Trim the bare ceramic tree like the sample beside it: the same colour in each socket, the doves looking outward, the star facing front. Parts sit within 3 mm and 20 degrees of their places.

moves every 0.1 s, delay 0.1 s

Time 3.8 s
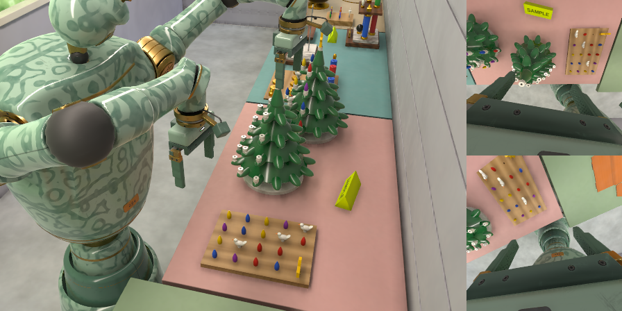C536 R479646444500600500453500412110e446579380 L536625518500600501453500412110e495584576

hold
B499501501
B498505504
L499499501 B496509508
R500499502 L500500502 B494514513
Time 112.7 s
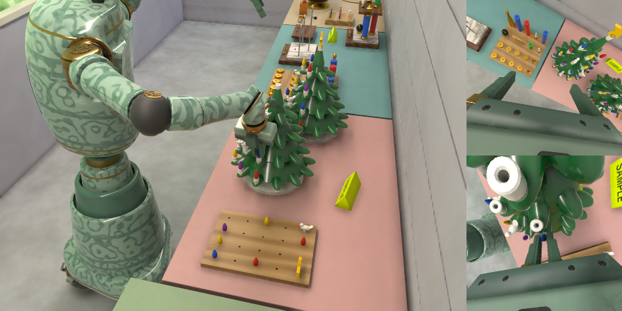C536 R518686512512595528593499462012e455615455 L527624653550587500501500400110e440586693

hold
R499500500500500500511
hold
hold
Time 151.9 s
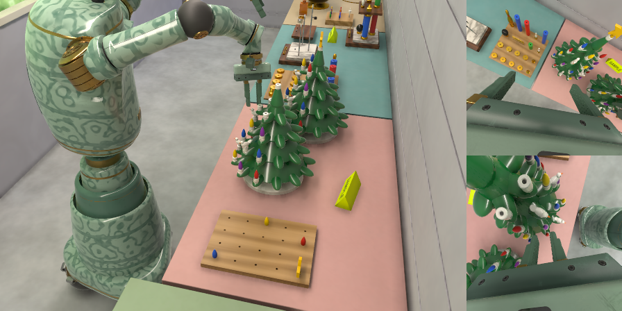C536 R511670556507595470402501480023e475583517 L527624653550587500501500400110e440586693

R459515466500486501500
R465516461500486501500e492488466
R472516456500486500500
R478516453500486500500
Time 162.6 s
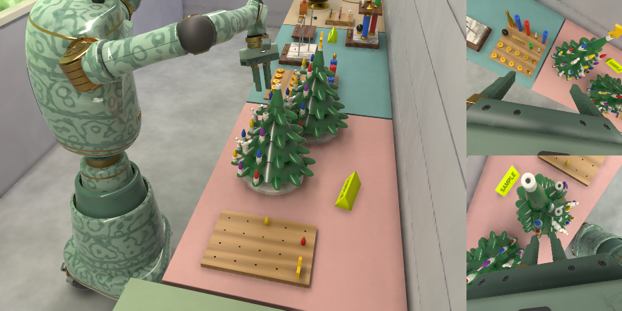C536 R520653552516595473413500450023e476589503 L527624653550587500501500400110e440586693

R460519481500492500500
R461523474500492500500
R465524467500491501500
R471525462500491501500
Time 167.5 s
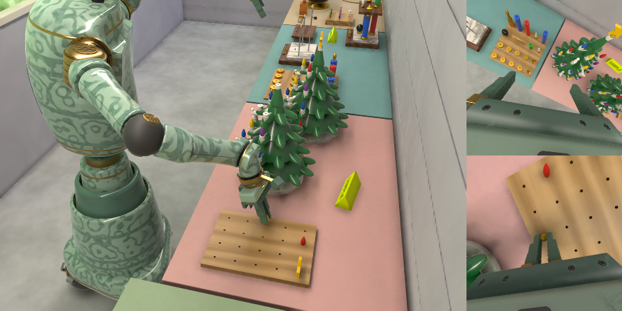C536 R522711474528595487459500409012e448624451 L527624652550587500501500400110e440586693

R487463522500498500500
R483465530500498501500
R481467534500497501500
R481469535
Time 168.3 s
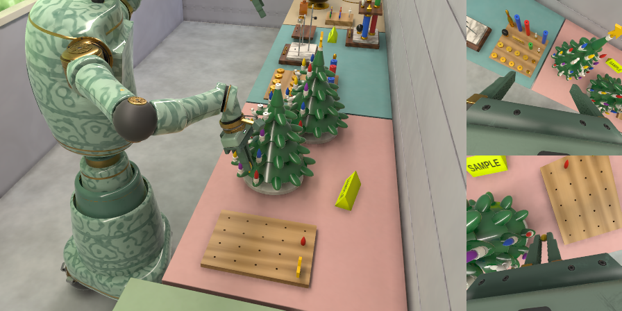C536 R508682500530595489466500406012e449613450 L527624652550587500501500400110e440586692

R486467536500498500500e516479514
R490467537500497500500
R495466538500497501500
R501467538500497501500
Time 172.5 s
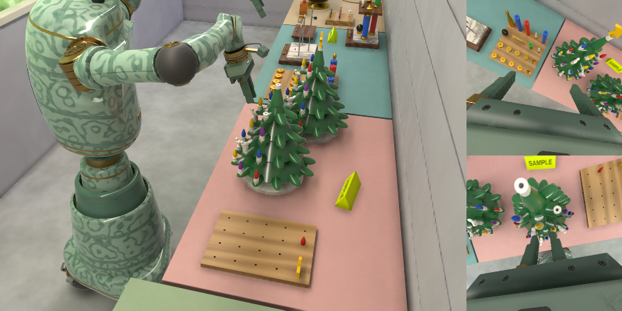C536 R511653536531595492476500403023e466595471 L527624653550587500501500400110e440586693

R486520461500499501500
R493523457
R501525457500499500500
R507526458500499500500
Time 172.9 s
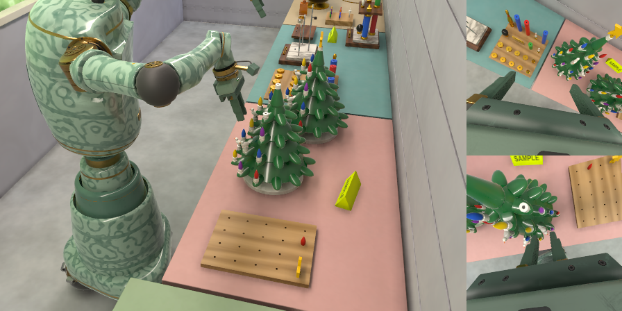C536 R506662518530595493477500403023e455604456 L527624652550587500501500400110e440586693

R513527459500499500500
R518526461500499500503
R521526462
R523525463500499500500
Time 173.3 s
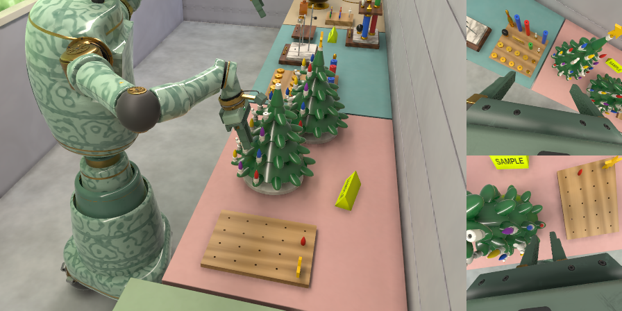C536 R513674500530595494479500402026e448612450 L527624652550587500501500400110e440586693

R524524463
R525524464500499499500
R526524464
R527523464500499499500
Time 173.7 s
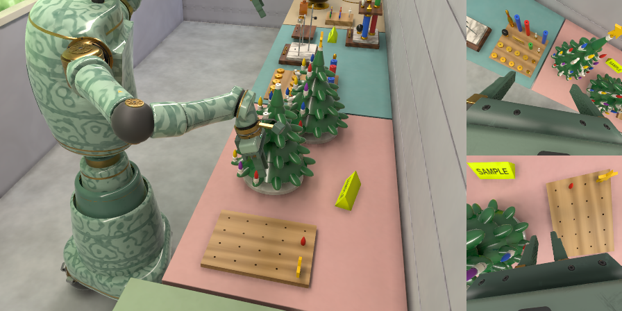C536 R523686484530595494481500402026e447618449 L527624652550587500501500400110e440586693

R528522464
R529522465500499500500
R529522465
R529522466500499499500e521512519
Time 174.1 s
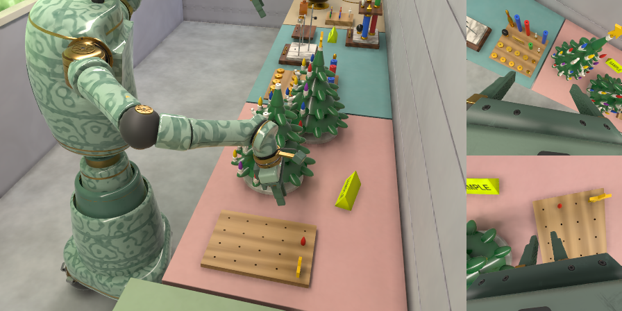C536 R535696467529595495482500402026e452623454 L527624652550587500501500400110e440586693

R527523471
R522522477500499499500
R512519488
R505512497
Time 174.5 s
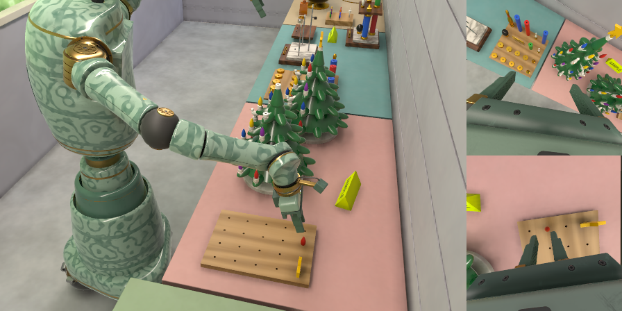C536 R545706455529595495484500401026e460630463 L527624652550587500501500400110e440586693

R502506500
R501502501
hold
hold
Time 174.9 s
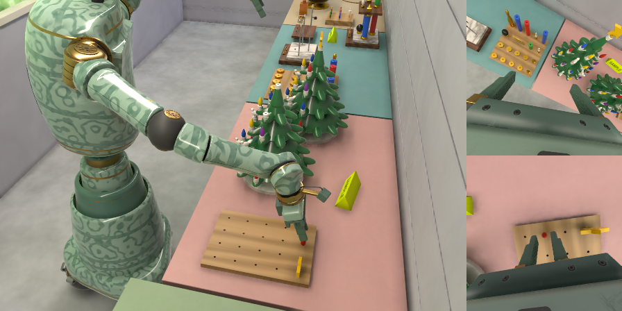C536 R545709454530595495484500401026e461631464 L527624652550587500501500400110e440586693

hold
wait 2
R500503500
R499508501500500500497
R499513501
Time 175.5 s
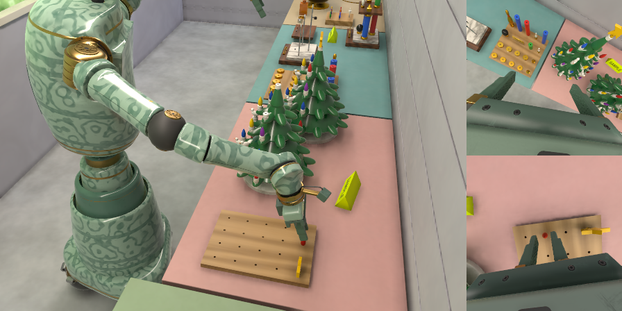C536 R545710454530595495484500401025e461632465 L527624652550587500501500400110e440586693

R500515500
R500513501
R500509500
hold
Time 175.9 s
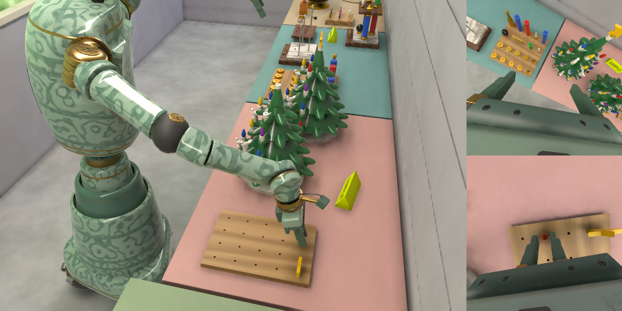C536 R545716455530595495484500401023e463636468 L527624652550587500501500400110e440586693

hold
hold
R499500500500500500491
hold
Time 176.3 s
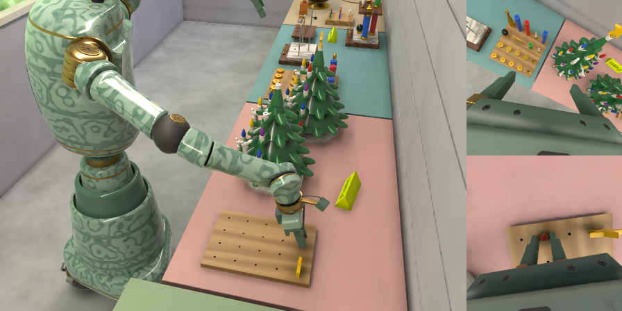C536 R545717455530595495484500401021e463636468 L527624652550587500501500400110e440586693

hold
hold
R500500500500500499492
hold
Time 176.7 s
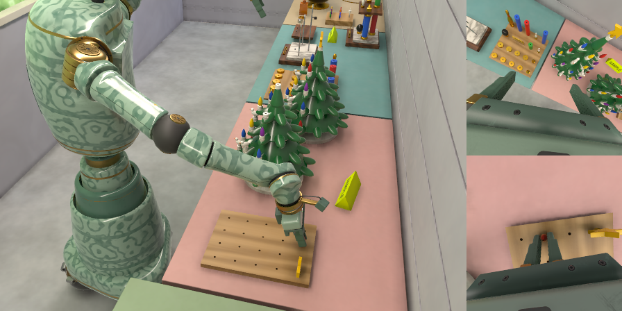C536 R545717455531595495484500401012e462636468 L527624652550587500501500400110e440586693

hold
hold
R499497500
R499491500
R499480501500498500500
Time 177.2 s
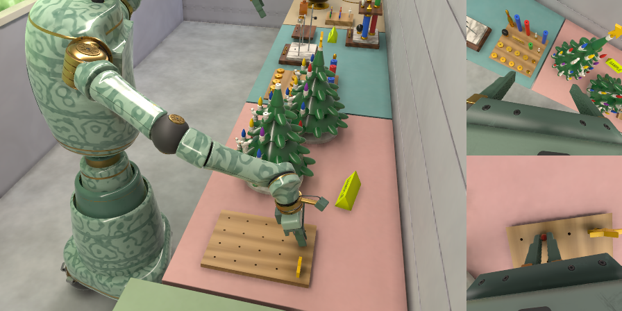C536 R545716455531595495484500401012e462635466 L527624652550587500501500400110e440586693

R497469503500495500500
R493463510500491500500
R486463520500488500500
R480465528500487501500e480477477
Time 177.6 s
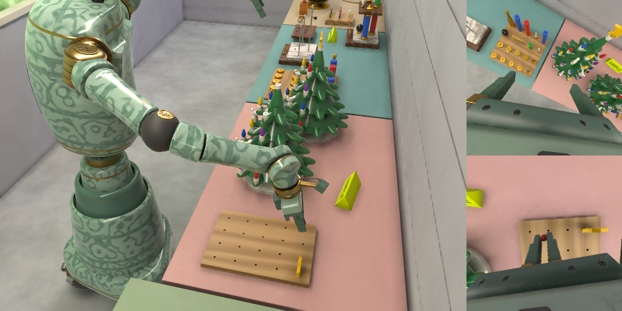C536 R542701459532595499496500400012e456627457 L527624652550587500501500400110e440586693

R478467532500486501500e481479481
R478469534500486501500e485484486
R478469535500486500500e488486489
R479469535500486500500
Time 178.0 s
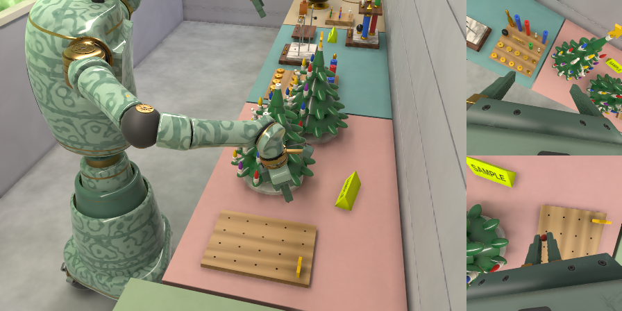C536 R533687474531595504517499401012e448619450 L527624652550587500501500400110e440586693

R481469535501486501500
R482468536501486501500
R483468537500487501500
R484468537500487500500
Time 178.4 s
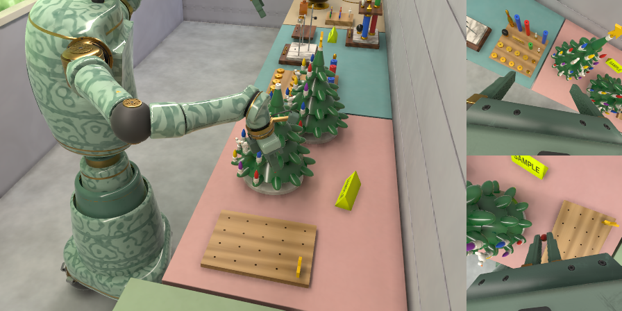C536 R526673489529595511536500407012e446614449 L527624652550587500501500400110e440586692

R486468537500486500500
R487468537500486501500
R488468537500486501500
R490469537500486500500
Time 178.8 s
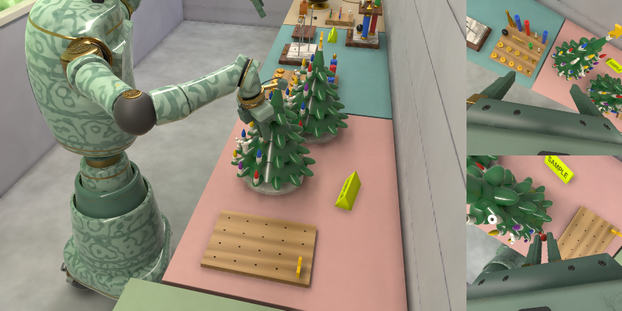C536 R520659505526595516554500416012e449610451 L527624652550587500501500400110e440586692

R492470537500487500500
R497478534500488500500
R506490530500489500500
R511499523501492500500e517495517
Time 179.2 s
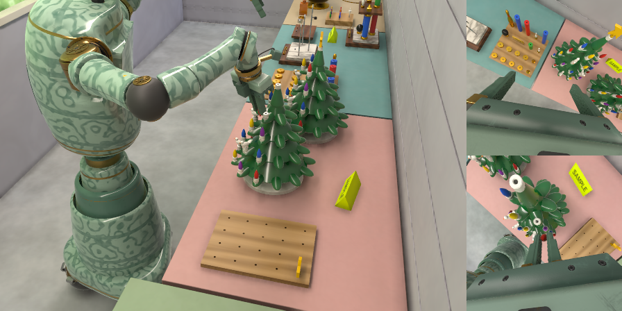C536 R520650520523595521569499428012e457606457 L527624653550587500501500400110e440586693

R510503514501496500500e511499511
R507502507e507501507
R503502503
hold
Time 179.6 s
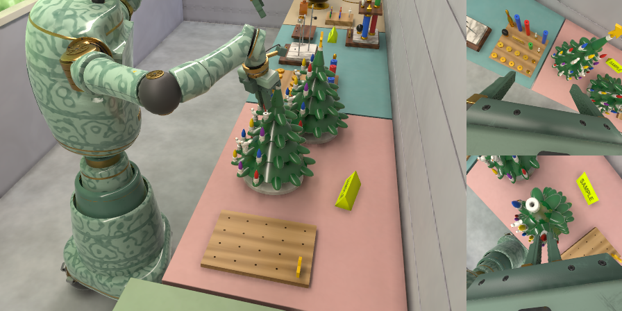C536 R523651525522595522572500430012e460605461 L527623652550587500501500400110e440586692

R499500500
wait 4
R499500500
R499501500
R499503501
R500504501
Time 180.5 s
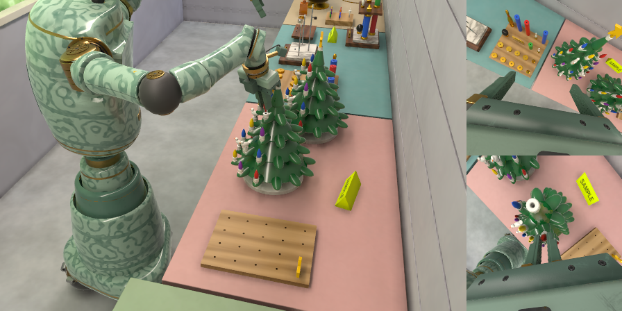C536 R523652525522595522572500430012e460606461 L527624652550587500501500400110e440586693

R501505501
R500505500
R499505500
R499505500
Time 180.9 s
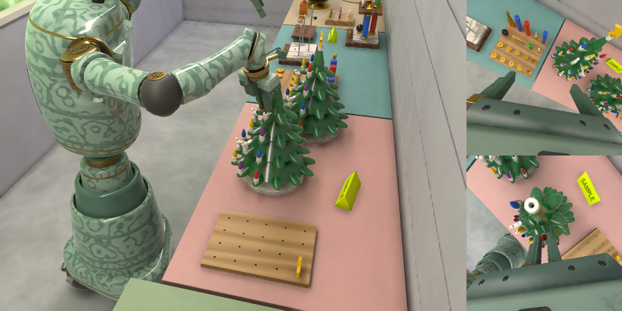C536 R523654525522595522572500430012e460607461 L527624652550587500501500400110e440586693

R499503500
hold
R499500500
hold
R499500500500500500511
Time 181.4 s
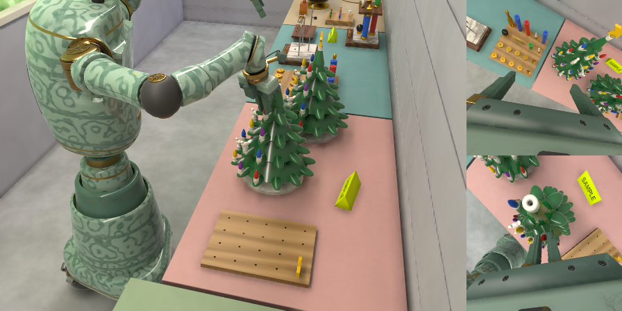C536 R523656525522595522572500430012e460607461 L527624652550587500501500400110e440586693

hold
hold
R498497497
R494493493500500500504
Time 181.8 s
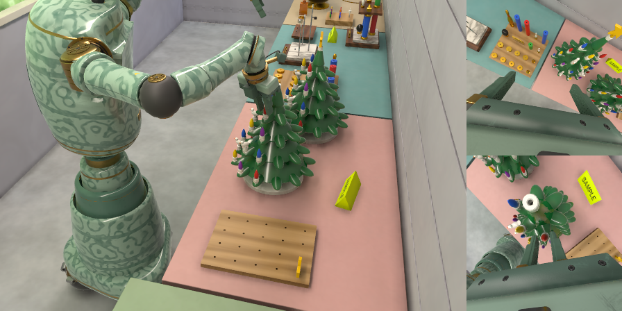C536 R523656525522595522572500430023e460607460 L527624653550587500501500400110e440586693

R490491485500503500500
R487492477501508500504
R490501467501512499500
R497513458501513499505
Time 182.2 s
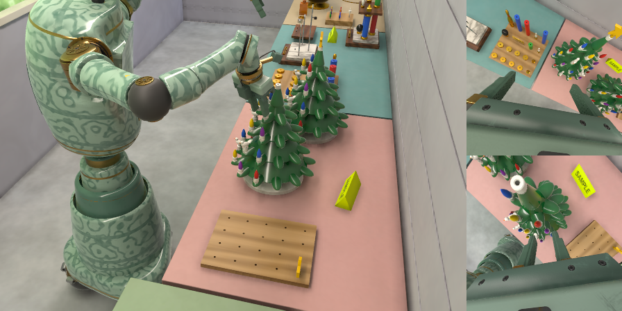C536 R518653515525595520564500423031e452607453 L527624653550587500501500400110e440586693

R503522454501514499500
R506525453501515499505
R507525453501515499500
R507525453501515498505
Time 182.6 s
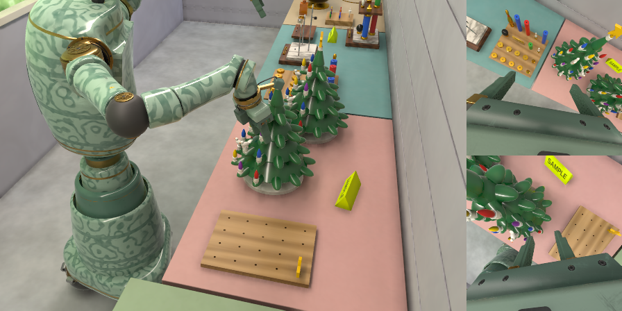C536 R521664494530594516545501411041e442613446 L527624652550587500501500400110e440586693

R508525453500515498500
R510524454500515498505
R512524454500515498500e494504497
R513524454501515498505
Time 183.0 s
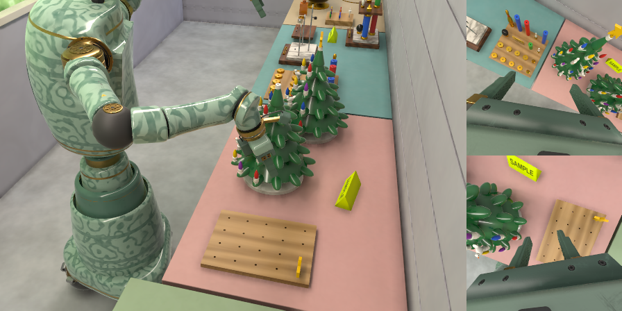C536 R525675473536593509524500403051e437616443 L527623652550587500501500400110e440586693

R514524454501515498500
R514525455500515498505
R516524456499515498500
R518523456500515498505
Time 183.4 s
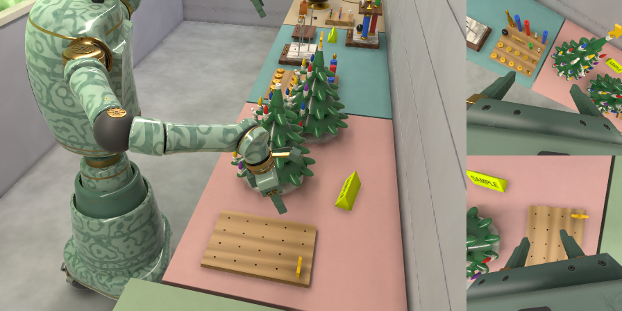C536 R531687453539592501501500400061e439619444 L527624652550587500501500400110e440586693

R519523456500515498500
R519524456500515498500
R517525463499512498500
R513527474499509498500
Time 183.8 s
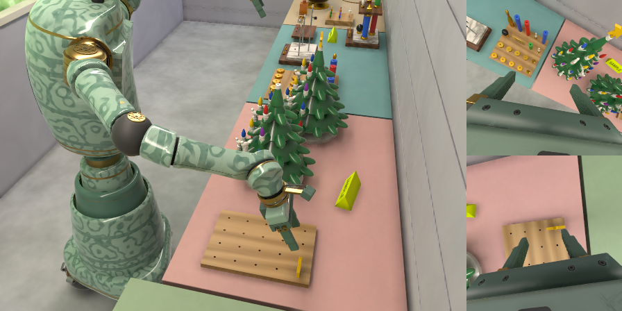C536 R538698434540591492480500402066e448626450 L527624652550587500501500400110e440586693

R508524485499506499500
R504518494500503499503
R502511499
R501505501
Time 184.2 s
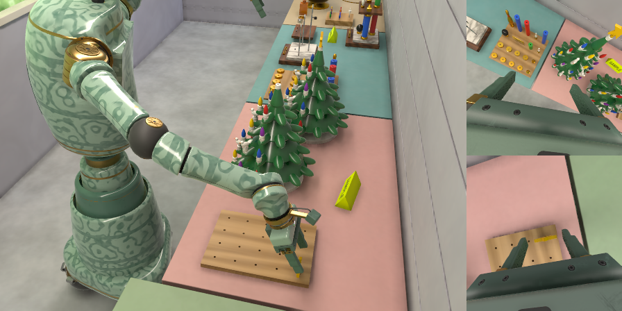C536 R540706430541591490475500403069e452631455 L527624652550587500501500400110e440586693

R501501501
hold
hold
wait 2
R499506501500497500497
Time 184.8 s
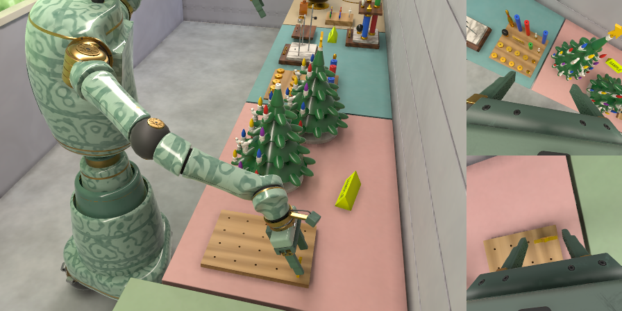C536 R540706430541591490475500403069e453631456 L527624652550587500501500400110e440586693

R499512501500494500494
R500514500
R500513500500499500492
R499508500
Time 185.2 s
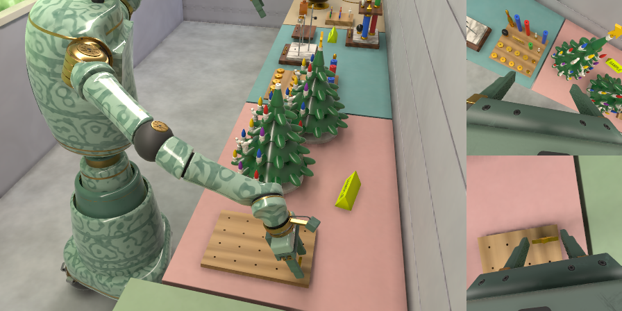C536 R540712430541591492480500402055e454635459 L527624652550587500501500400110e440586693

R499503500
R500500500
hold
hold
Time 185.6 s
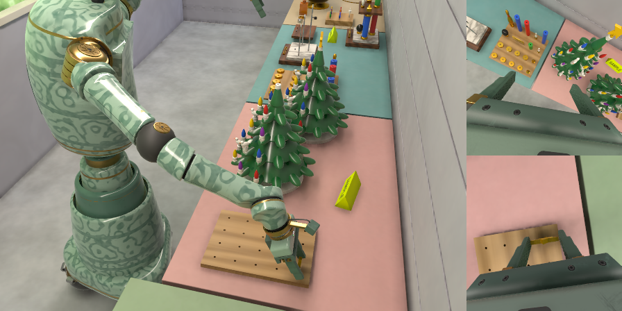C536 R540713430541591492480500402055e455636459 L527624652550587500501500400110e440586693

R499499500500500500488
hold
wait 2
R500498500
R500493500
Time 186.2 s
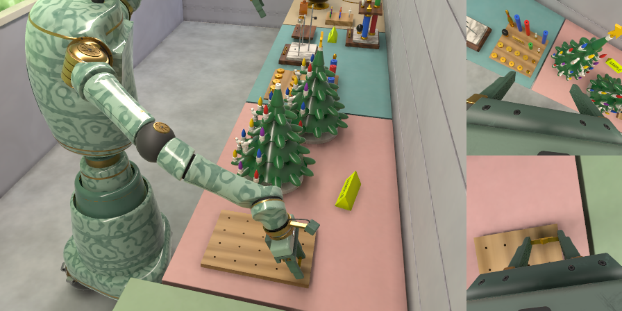C536 R540713430541591492480500402052e455636459 L527624652550587500501500400110e440586693

R499485500e496487492
R498473503
R498462509
R497459521500500500500
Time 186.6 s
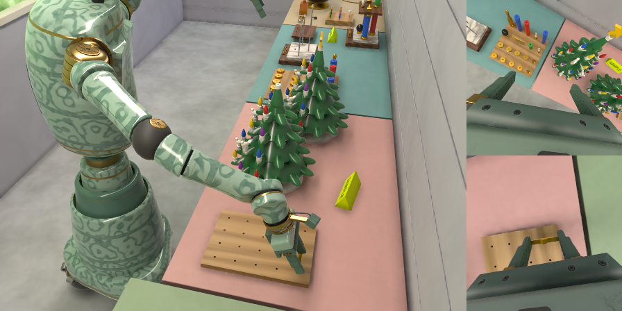C536 R540704431541591492480500402052e451628453 L527624652550587500501500400110e440586693

R497461533
R497464540
R497465542500501500500
R496466541
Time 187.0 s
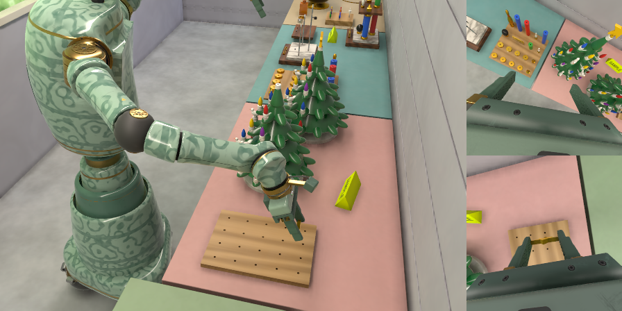C536 R539688446542590491480500402052e445620448 L527624652550587500501500400110e440586693

R496466541e502484500
R497465542
R497466543
R496466542500501501500
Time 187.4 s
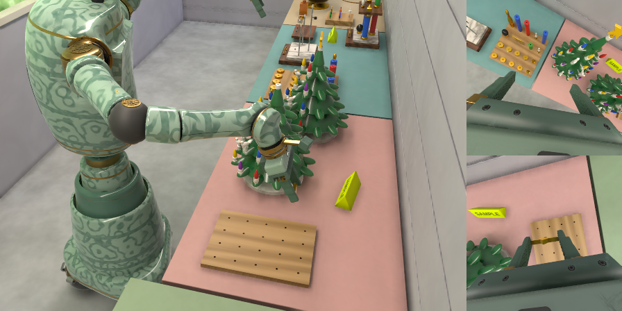C536 R538673464542590491479500402052e446613449 L527624652550587500501500400110e440586693

R497466541
R497465542
R497465542500500500500
R496466541
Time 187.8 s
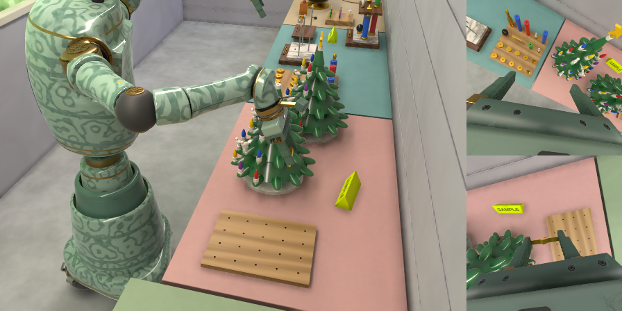C536 R537658482541591490478500403052e451607453 L527624652550587500501500400110e440586693

R496466541e515479516
R496466541500501500500e516476519
R496466541
R496466541
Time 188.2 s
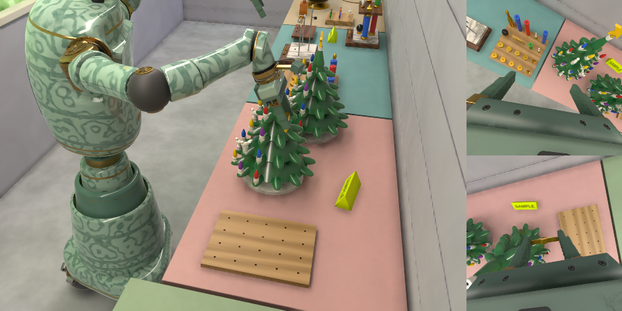C536 R536643500541590490476500403052e458598461 L527624652550587500501500400110e440586692

R496466541
R496469542500501500500
R496474543
R496486541
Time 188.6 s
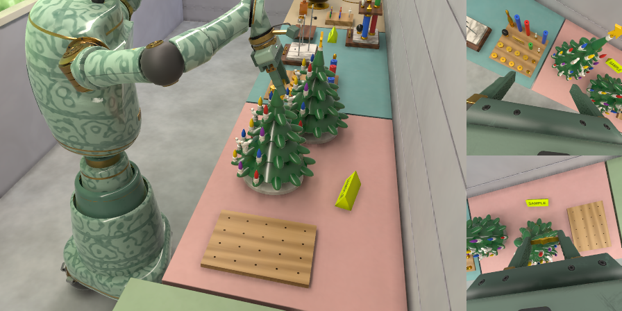C536 R534629519541590489475500403052e464588473 L527623652550587500501500400110e440586692

R496497535
R497503525
R498505515
R499503507
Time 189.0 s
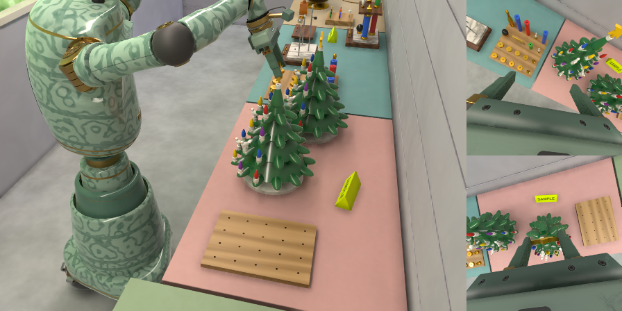C536 R533628533541590489475500403052e467586480 L527624653550587500501500400110e440586692

R499501503
hold
hold
hold
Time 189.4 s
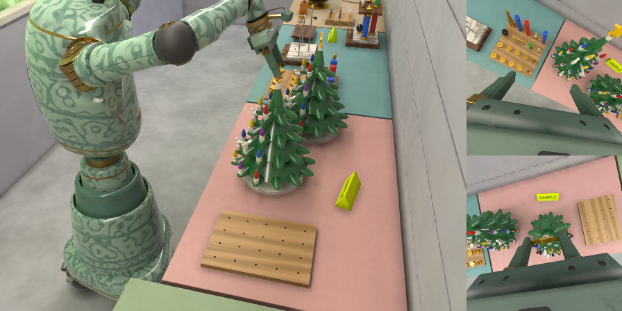C536 R533629534541590489475500403052e468586481 L527624652550587500501500400110e440586693

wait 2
R500500501
R500501501
R500503501
R500504500
R501504500
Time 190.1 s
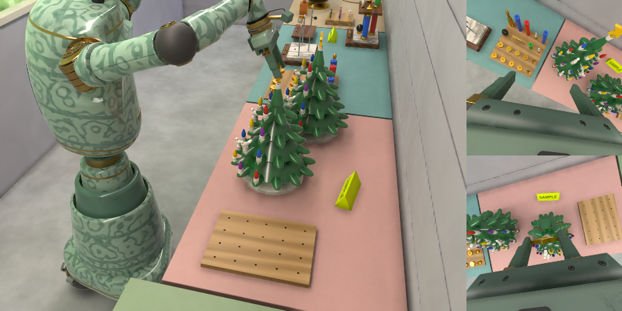C536 R533630534541590489475500403052e468586481 L527624653550587500501500400110e440586693

R500505500
R499505500
R499506500
R499504500
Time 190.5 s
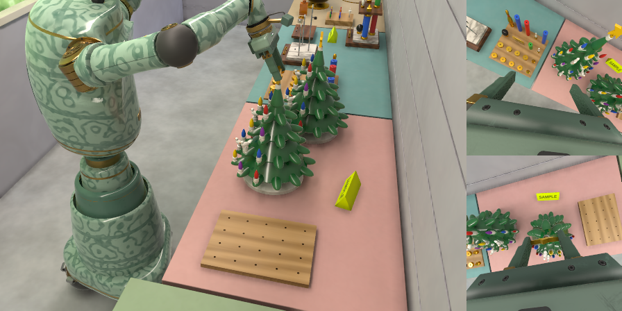C536 R533632534541590489475500403052e469587481 L527624652550587500501500400110e440586693

hold
hold
R499499501500500501514
hold
hold
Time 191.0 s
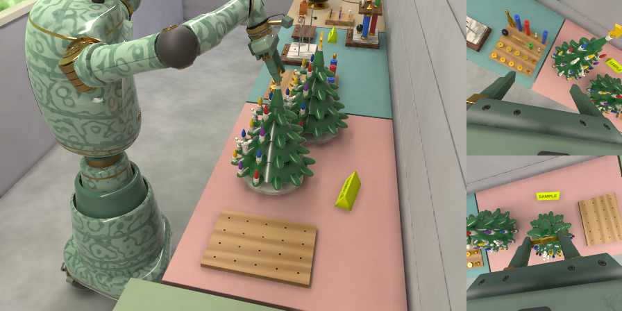C536 R533633534541591489475500403064e469588481 L527624652550587500501500400110e440586693

hold
R499499499
R497495500
R494489501500500500504
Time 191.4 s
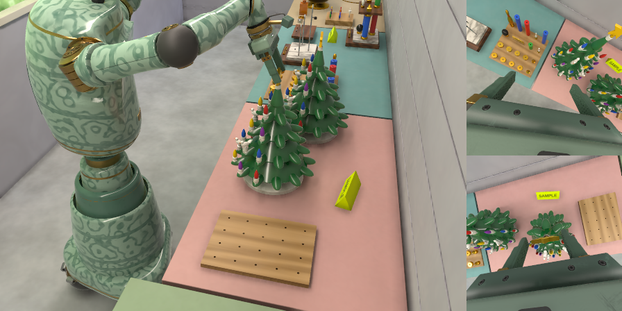C536 R533633534541591489475500403066e468587481 L527624652550587500501500400110e440586693

R487480503
R478475505500500499503
R467477507
R461481509
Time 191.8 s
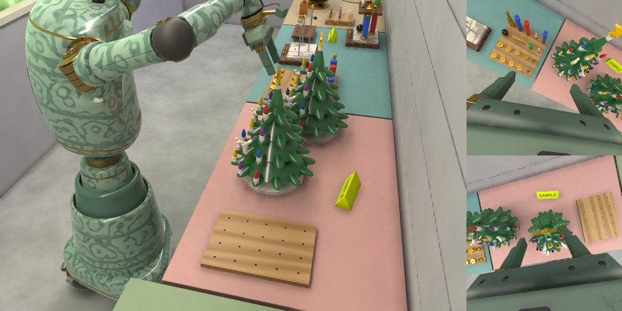C536 R526624536542590490475500403073e464580480 L527624653550587500501500400110e440586693

R461485509
R466489508500500501503
R476493505
R485496503
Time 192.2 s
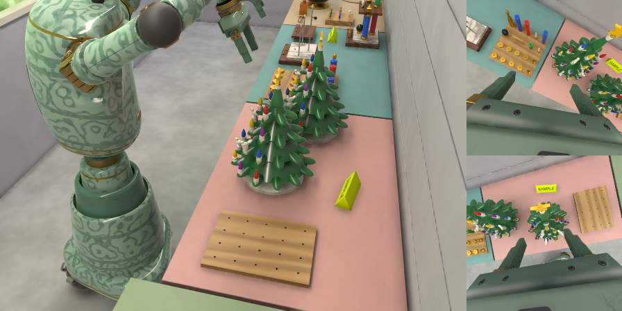C536 R511618540542590490476500403076e459573479 L527624653550587500501500400110e440586693

hold
R498500501
hold
hold
